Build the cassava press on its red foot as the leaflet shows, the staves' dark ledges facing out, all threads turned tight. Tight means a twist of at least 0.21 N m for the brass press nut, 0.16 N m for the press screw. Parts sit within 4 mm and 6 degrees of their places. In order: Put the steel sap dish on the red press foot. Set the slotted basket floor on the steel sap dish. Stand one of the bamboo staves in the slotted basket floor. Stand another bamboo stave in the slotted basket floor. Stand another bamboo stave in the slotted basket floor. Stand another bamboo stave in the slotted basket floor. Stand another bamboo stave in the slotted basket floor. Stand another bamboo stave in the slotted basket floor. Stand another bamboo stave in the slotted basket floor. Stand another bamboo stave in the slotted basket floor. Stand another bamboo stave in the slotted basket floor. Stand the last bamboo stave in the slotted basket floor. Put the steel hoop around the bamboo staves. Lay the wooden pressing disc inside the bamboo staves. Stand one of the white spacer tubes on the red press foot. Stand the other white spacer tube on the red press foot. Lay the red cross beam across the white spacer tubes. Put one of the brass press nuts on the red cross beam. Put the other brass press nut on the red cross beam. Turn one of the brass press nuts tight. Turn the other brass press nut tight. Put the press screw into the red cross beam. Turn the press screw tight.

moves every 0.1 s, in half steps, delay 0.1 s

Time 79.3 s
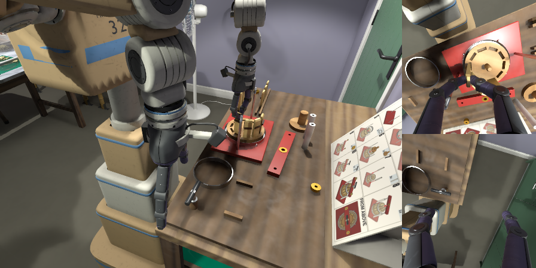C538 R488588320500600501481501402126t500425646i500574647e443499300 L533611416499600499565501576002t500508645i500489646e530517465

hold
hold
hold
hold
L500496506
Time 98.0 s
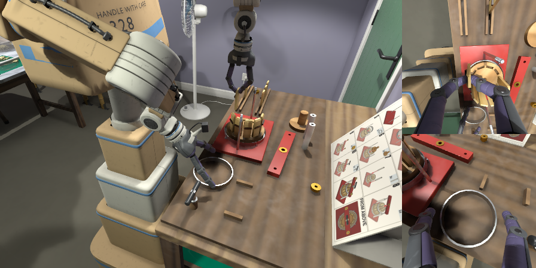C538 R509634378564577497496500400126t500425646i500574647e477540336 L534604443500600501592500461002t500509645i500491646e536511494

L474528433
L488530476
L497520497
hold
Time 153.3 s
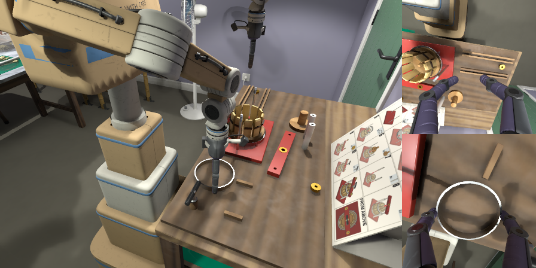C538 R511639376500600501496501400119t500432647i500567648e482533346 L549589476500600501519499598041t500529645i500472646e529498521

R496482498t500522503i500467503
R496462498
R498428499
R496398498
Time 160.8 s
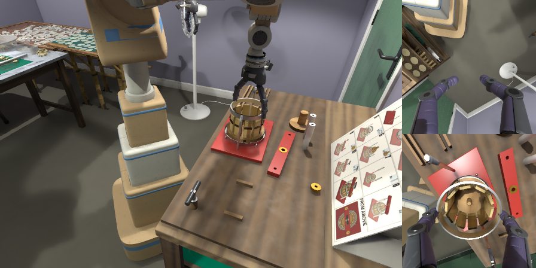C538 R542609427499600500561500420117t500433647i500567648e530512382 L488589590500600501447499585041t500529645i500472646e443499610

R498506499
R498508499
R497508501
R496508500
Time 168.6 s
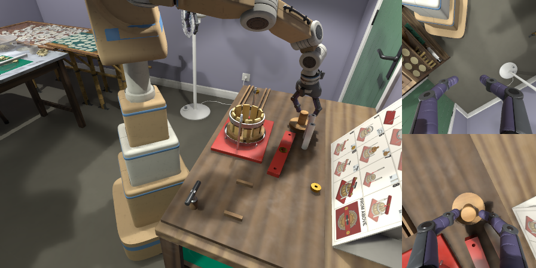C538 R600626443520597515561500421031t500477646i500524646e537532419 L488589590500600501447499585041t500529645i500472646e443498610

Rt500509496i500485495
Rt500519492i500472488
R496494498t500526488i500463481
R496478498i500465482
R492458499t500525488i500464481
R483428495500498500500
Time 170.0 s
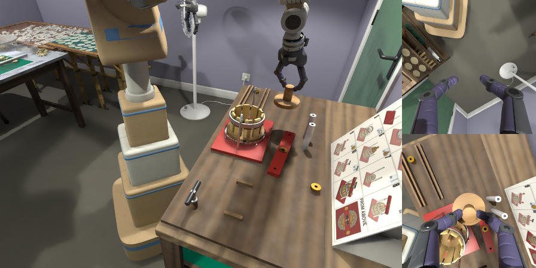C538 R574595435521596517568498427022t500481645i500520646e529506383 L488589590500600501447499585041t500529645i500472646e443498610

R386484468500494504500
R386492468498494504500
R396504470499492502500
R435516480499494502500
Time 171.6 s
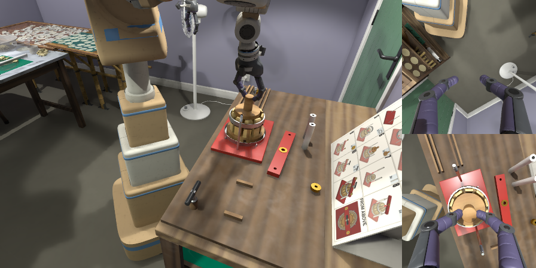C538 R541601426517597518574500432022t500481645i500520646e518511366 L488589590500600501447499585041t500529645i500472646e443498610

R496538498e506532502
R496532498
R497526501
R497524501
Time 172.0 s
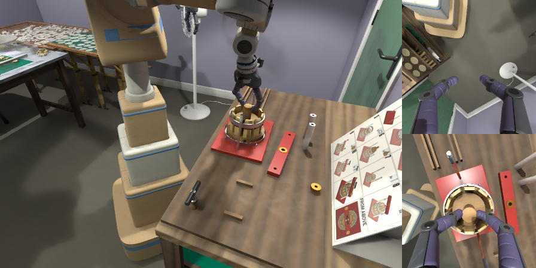C538 R541610426517597518574500432022t500481645i500520646e519516367 L488589590500600501447499585041t500529645i500472646e443499610

R496524498
R496518498
R497510501
hold
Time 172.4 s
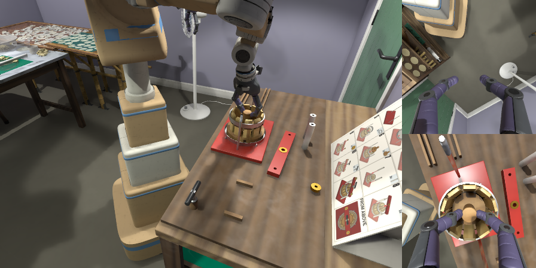C538 R541615426517597518574499432022t500481645i500520646e520519368 L488589590500600501447499585041t500529645i500472646e443499610

hold
hold
hold
hold
R499498502
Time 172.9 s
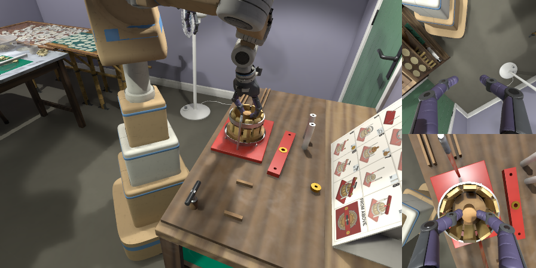C538 R541616426517597518574499432022t500481645i500520646e520519368 L488589590500600501447499585041t500529645i500472646e443499610

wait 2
R498496499
hold
Rt500519492i500472487
Rt500507498i500490497
Rt500499500i500501500
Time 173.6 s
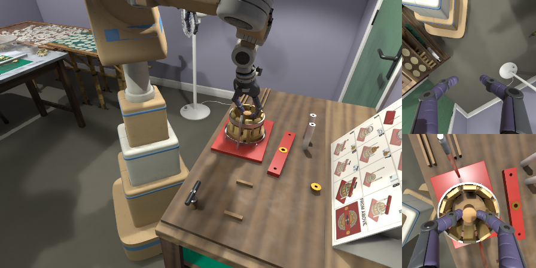C538 R541616426517597518574500432023t500481645i500520646e520519368 L488589590500600501447499585041t500529645i500472646e443499610

Rt500497500i500503500
Rt500496500i500503500
Ri500502500
hold
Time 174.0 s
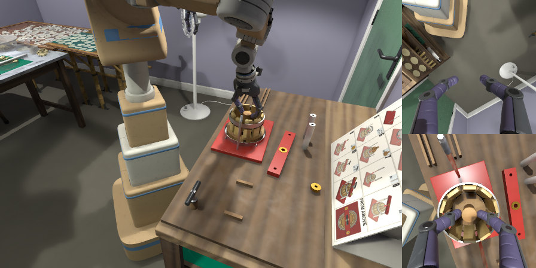C538 R541616426517597518574500432030t500477645i500524646e520519368 L488589590500600501447499585041t500529645i500472646e443499610

Rt500498500i500502500
R497494501
R498480499t500498501
R501462503500502500500
R517438516499512502500i500501501
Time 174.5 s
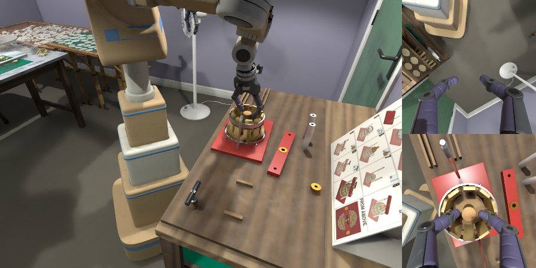C538 R542613426517597518574500432035t500474646i500525646e520519368 L488589590500600501447499585041t500529645i500472646e443499610

R542426528497522503500t500501500i500499500
R572452534497526503500t500501500i500500501
R600484535497528503500t500500499e549480574
R613502514497526503500t500499500e542488571
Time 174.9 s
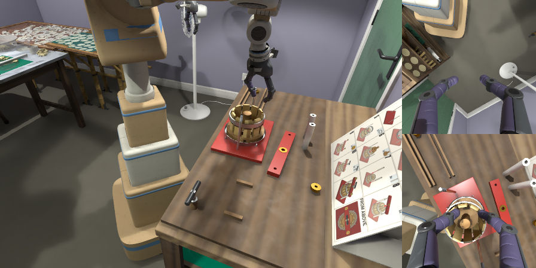C538 R554602432518597514562500421034t500475646i500525647e525512374 L488589590500600501447499585041t500529645i500472646e443498610

R619504490497526503500t500499500e532502559
R615504474499526502500t500500501e527508556
R613508467499524502500t500501500
R610516465497524501500
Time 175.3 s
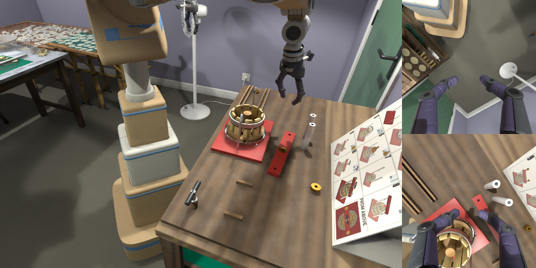C538 R580604430516598509545501411035t500474646i500526647e532512388 L488589590500600501447499585041t500529645i500472646e443498610

R600524468497524501500
R566528477498518499500
R530530491
R504522495498502495500
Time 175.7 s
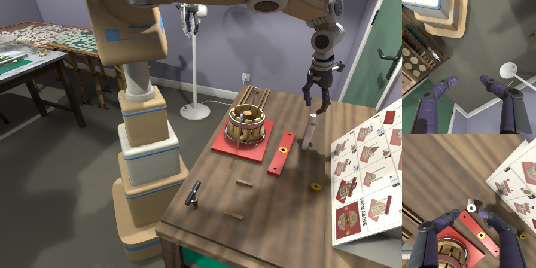C538 R598609425514599506532501405034t500475646i500526647e537519406 L488589590500600501447499585041t500529645i500472646e443499610

R498508495499502497500
R497498497
hold
hold
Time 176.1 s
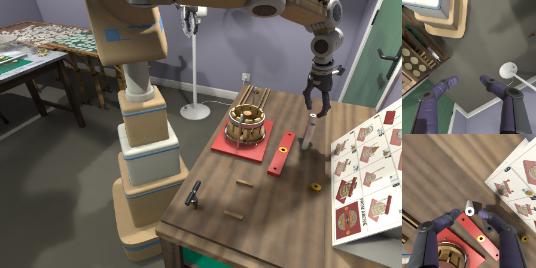C538 R599612425515599506530501405034t500475646i500526647e538521408 L488589590500600501447499585041t500529645i500472646e442498610

R496508498499500497500
R497522497
R497524497
R496518498t500503500i500495500
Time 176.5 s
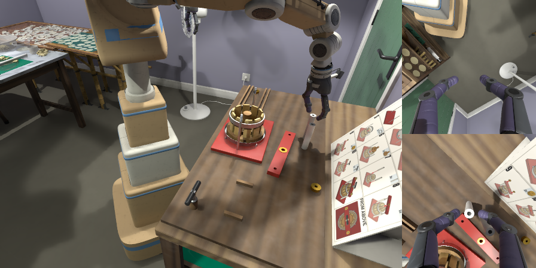C538 R599616424516599505530500405034t500475646i500526647e538523408 L488589590500600501447499585041t500529645i500472646e443499610

R494510500t500512500i500487500
hold
R496496498t500504499i500493498
R496496498t500510496i500483493
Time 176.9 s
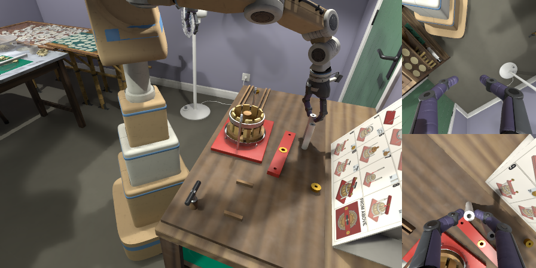C538 R599618424516599505530500405016t500484646i500517648e537525409 L488589590500600501447499585041t500529645i500472646e443499610

Rt500516492i500474487
Rt500519492i500473487
R496482500t500519491
R494462500t500517492
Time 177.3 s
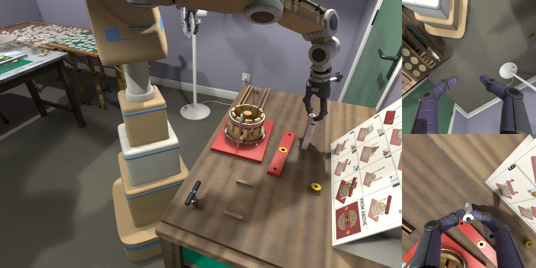C538 R599618424516599505530500405010t500486645i500512645e537525409 L488589590500600501447499585041t500529645i500472646e443499610

R494430500t500515493i500479490
R491402501t500508497i500488495
R485384505498500499500t500509497i500487495
R474378511t500512495i500483493
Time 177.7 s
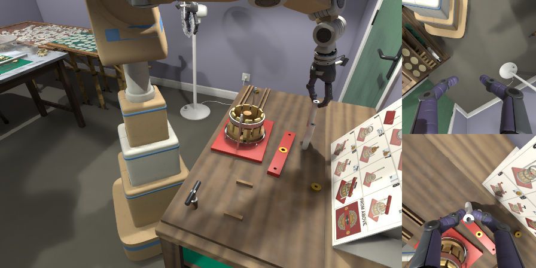C538 R599601424517598505530499405010t500486645i500512645e537516405 L488589590500600501447499585041t500529645i500472646e443498610

R452386521t500515494i500480491
R430402534t500516492i500477488
R411422543t500518491i500474486e479446476
R399446551t500519491i500473486e480450485
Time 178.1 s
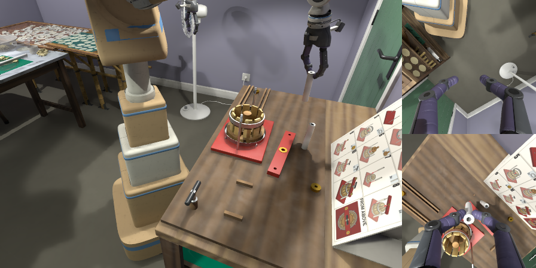C538 R588578430519598505530499405009t500487645i500513646e533501396 L488589590500600501447499585041t500529645i500472646e443499610

R390466556i500472485e484456498
R384480561e488462508
R382492560498500504500e496472520
R388502556e499472534
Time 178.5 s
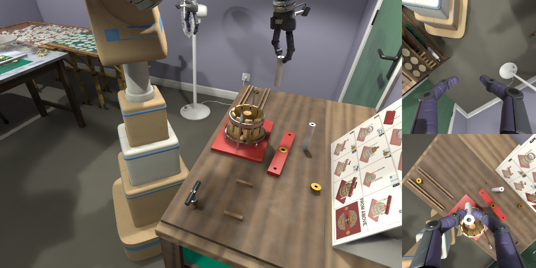C538 R564572443519598504530498405008t500488645i500512645e529491393 L488589590500600501447499585041t500529645i500472646e443498610

R424518538e502484531
R463530517t500511495i500483491
R486524503t500494503i500508504
Rt500497502i500501502
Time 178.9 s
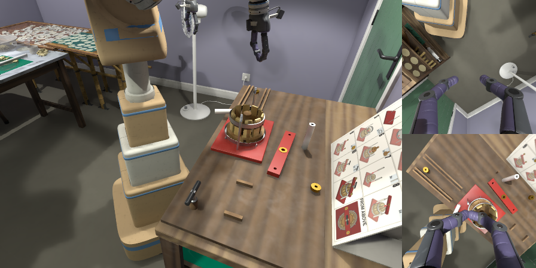C538 R551577450518598503530498405000t500493643i500504642e529488398 L488589591500600501447499585041t500529645i500472646e443499610

Rt500495503i500507504
hold
hold
hold
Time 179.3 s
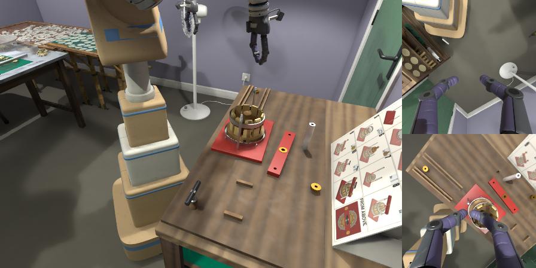C538 R551577449517598503530498405006t500488646i500510646e529488398 L488589590500600501447499585041t500529645i500472646e443498610

hold
hold
hold
hold
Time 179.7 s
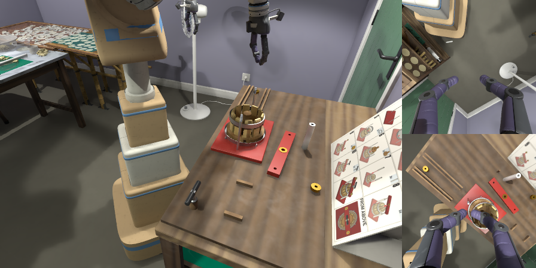C538 R551577449517598503530498405007t500488646i500511647e529488398 L488589590500600501447499585041t500529645i500472646e443498610

hold
hold
hold
B500500499
B497501493
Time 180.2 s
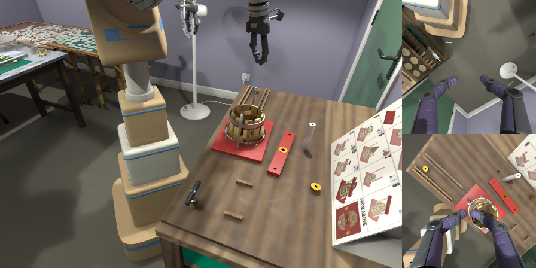C538 R551577449517598503530498405007t500488646i500511647e529488398 L488589590500600501447499585041t500529645i500472646e443498610

B493503483
B490505472
B486506461
B481508450
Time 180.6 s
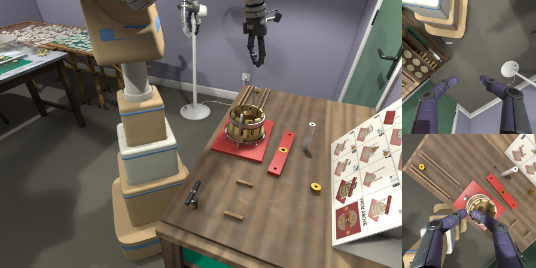C538 R547577444517598503526498403007t500488646i500511647e522488394 L491589588500600501451499587041t500529645i500472646e446498610

B478510441
B476511435
B474512429
B473513426
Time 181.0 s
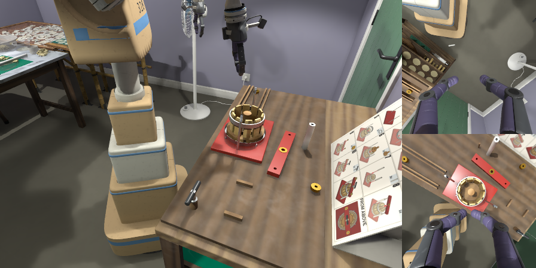C538 R528577425517598500508498400007t500488646i500511647e496488380 L499589577500600501467499594041t500529645i500472646e458498606

B472514423
B471514423
B472513425
B474512429
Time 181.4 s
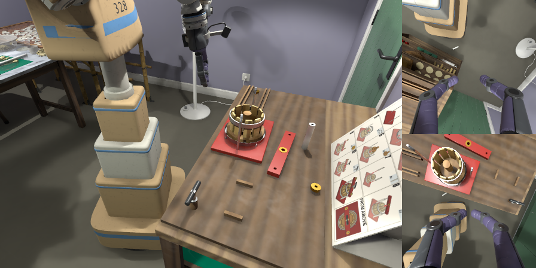C538 R500577407517598496485498401007t500488646i500511647e458488370 L506589561500600501490499599041t500529645i500472646e474498598

B476512433
B478511440
B481509449
B484507458
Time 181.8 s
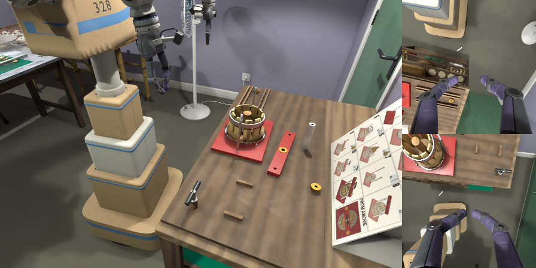C538 R472577396516598492465498406007t500488646i500511647e423488369 L509589546500600501510499599041t500529645i500472646e486498589

B488505468
B492503479
B497502491
hold
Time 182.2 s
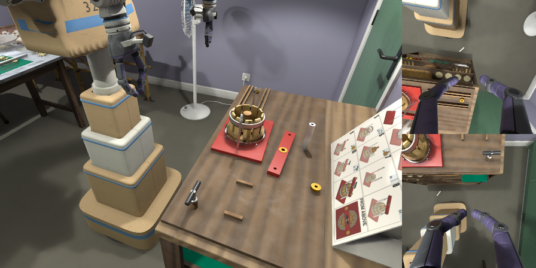C538 R457577393515598491456498410007t500488646i500511647e406488371 L509589538500600501520499598041t500529645i500472646e490499583

hold
hold
hold
hold
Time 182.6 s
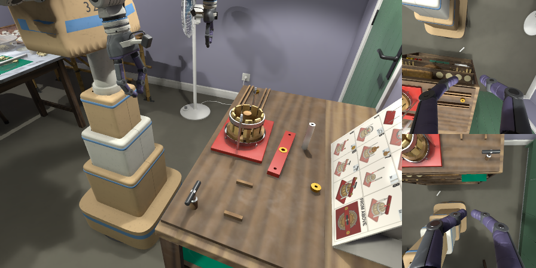C538 R457577393515598491456498410007t500488646i500511647e406488371 L510589538500600501521499598041t500529645i500472646e491499583

hold
hold
R497500501
R497504501e503514497 L497504501e503516499
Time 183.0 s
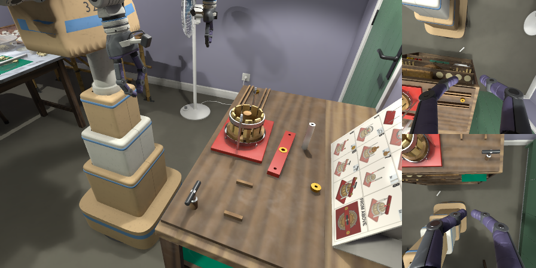C538 R457577393515598491456498410007t500488646i500511647e406488371 L510589538500600501521499598041t500529645i500472646e491498584

R497512501e504530495 L496512500e504532500
R497520501e504538495 L496520500e504540500
R497526501e504544495 L498528499e504546500
R497536501e504552495 L498536499e504554500
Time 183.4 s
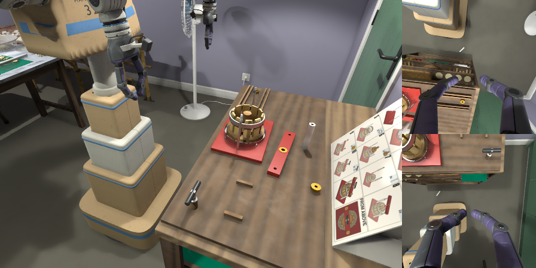C538 R457580393515598491456498410007t500488646i500511647e406493370 L510592538500600501521499598041t500529645i500472646e491504584

R498542499e506558496 L497542501e504558500
R498548499e507560494 L497548501e505562498
R497546501e506558496 L497546501e505558498
R497542501e505554498 L497542501e503554497
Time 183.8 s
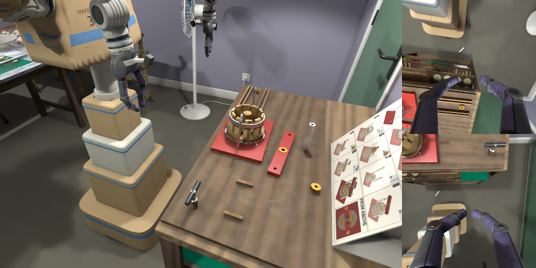C538 R457590393515598491456498410007t500488646i500511647e407506369 L510602538500600501521499598041t500529645i500472646e492517585

R496542500e505552498 L497540501e503554497
R497538501e505550498 L498538499e503550497
R497536501e505548498 L498536499e503546497
R497536501e505546498 L497536501e503544497
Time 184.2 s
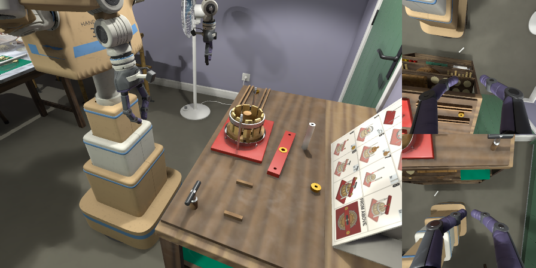C538 R457600393515598491456498410007t500488646i500511647e407517368 L510611538500600500521499598041t500529645i500472646e492528585

R497536501e504544500 L497534501e503540497
R497534501e504546500 L496534500e503540497
R497534501e504546500 L496534500e503540497
R498540499e505548498 L498538499e504542495
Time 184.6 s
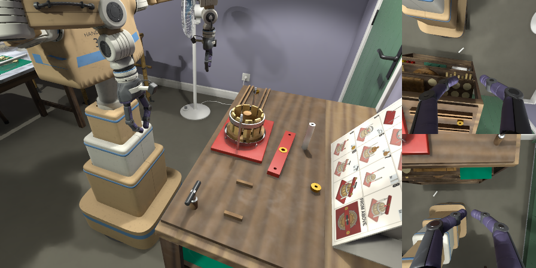C538 R457608393515598491456498410007t500488646i500511647e407527367 L510620538500600501521499598041t500529645i500472646e493537585

R498536499e505544498 L498536499e504538495
R497530501e504538500 L497530501e503532497
R497530501e504540500 L497530501e503532497
R497532501e504542500 L497532501e503536497
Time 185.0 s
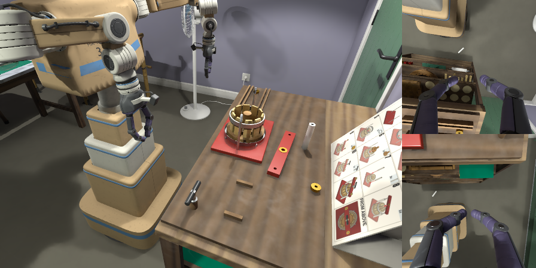C538 R457617393515598491456498410007t500488646i500511647e408536367 L510628538500600501521499598041t500529645i500472646e493545585

R497536501e504544500 L498536499e504540495
R497536501e504544500 L498536499e503540497
R498538499e504544500 L497538501e503542497
R498540499e504544500 L497540501e503544497
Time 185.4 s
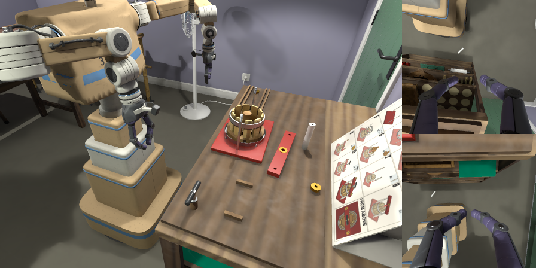C538 R457625393515598491456498410007t500488646i500511647e408546366 L510636538500600501521499598041t500529645i500472646e494554585

R497540501e504544500 L497538501e503544497
R497542501e504546500 L497540501e503544497
R497542501e505546498 L497542501e503546497
R497540501e505542498 L497540501e503544497
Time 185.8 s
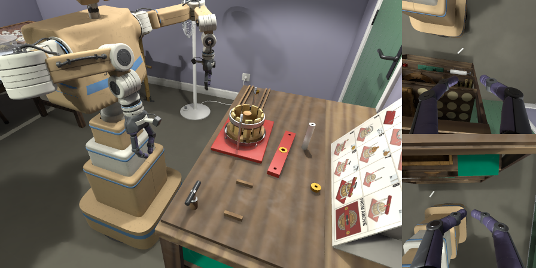C538 R457634393515598491456498410007t500488646i500511647e409555366 L510645538500600501521499598041t500529645i500472646e494563586

R497536501e504538500 L498538499e504540495
R497536501e504540500 L498538499e504540495
R498540499e505544498 L497538501e505542498
R498536499e505540498 L497534501e505538498
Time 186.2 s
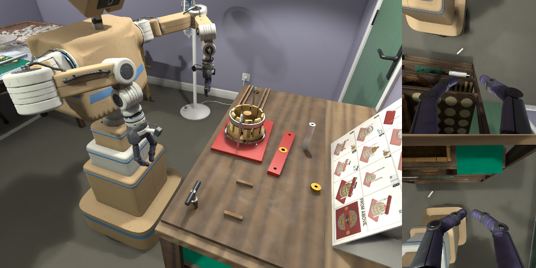C538 R457644393515598491456498410007t500488646i500511647e409564365 L510655538500600501521499598041t500529645i500472646e495572586

R497530501e504534500 L497530501e504534495
R499526502e504532500 L498526499e503532497
R497522501e504532500 L498522499e503532497
R497514501e502522501 L500514500e503522497
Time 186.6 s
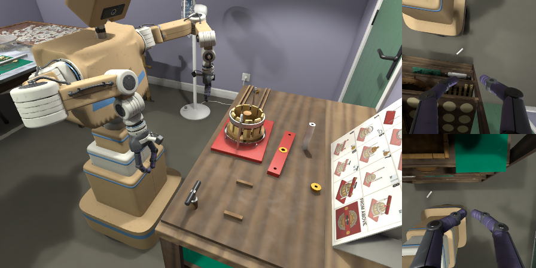C538 R457651393515598491456498410007t500488646i500511647e410572365 L509662538500600501521499598041t500529645i500472646e495580586

R498508499 L497508501e503514499
L497500501
hold
R497500501
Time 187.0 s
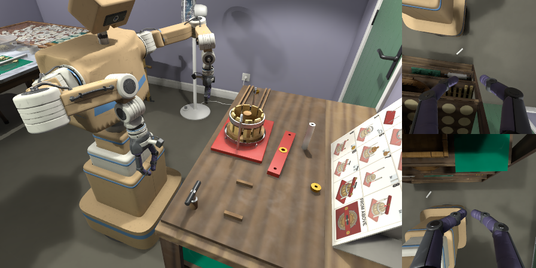C538 R457653393515598491456498410007t500488646i500511647e409574365 L510664538501600500521499598041t500529645i500472646e495583586

hold
hold
R497500501 L497500501
R497506501e504510500 L497506501e502508496
R497514501e504518500 L497514501e503516497
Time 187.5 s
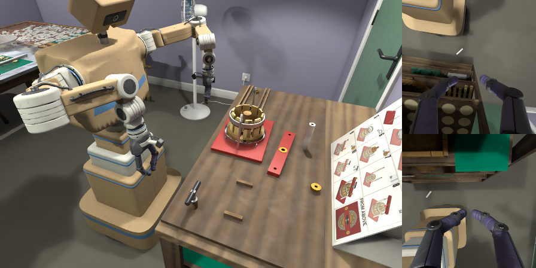C538 R457654393515598491456498410007t500488646i500511647e410575365 L510665538500600501521499598041t500529645i500472646e495583586

R498522499e504526500 L498522499e503524497
R498528499e504534500 L498530499e505532498
R498536499e505540498 L497536501e505540498
R497542501e509544499 L497542501e505544498
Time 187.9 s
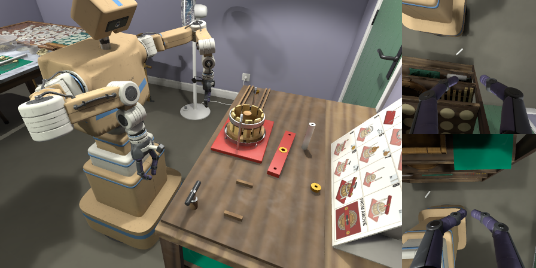C538 R457660393515598491456498410007t500488646i500511647e410580364 L510671538500600501521499598041t500529645i500472646e496588586

R499548502500500500500e510544497 L497548501e508544497
R497542501e507540499 L497542501e506540496
R497536501e505538498 L500534500e506538496
R497534501e505540498 L498534499e506540496
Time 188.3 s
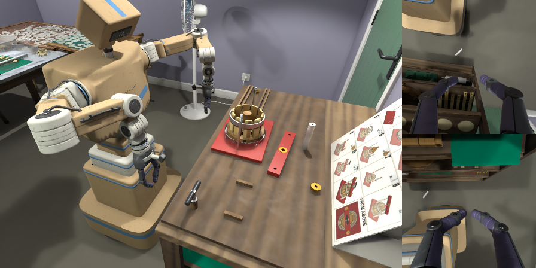C538 R457670393514598491456498410007t500488646i500511647e411589363 L510681538500600501521499598041t500529645i500472646e497597586

R498538499e507544499 L498538499e506542496
R498542499e506544496 L497540501e505542498
R497538501e507540499 L497538501e505542498
R497538501e508540497 L497538501501500503500e508542497
